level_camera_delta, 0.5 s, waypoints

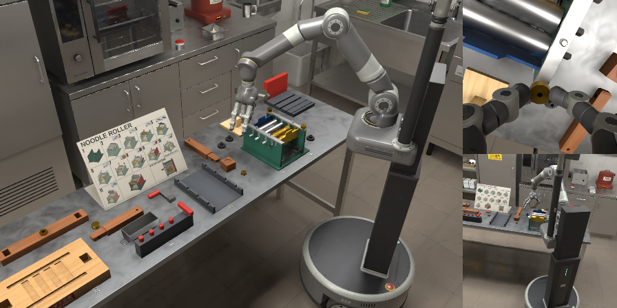R 83 1091 1774, 0 100 0, -43 0 -90, 20, tips 0 -23 175, 30 104 172, 0 20 177, -30 104 171. Base. Camera 2115, 0 59 81, 100 -1 0

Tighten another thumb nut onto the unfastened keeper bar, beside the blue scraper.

R501500500500620500487t500506498i500491504m500490496r500491505 B500500500
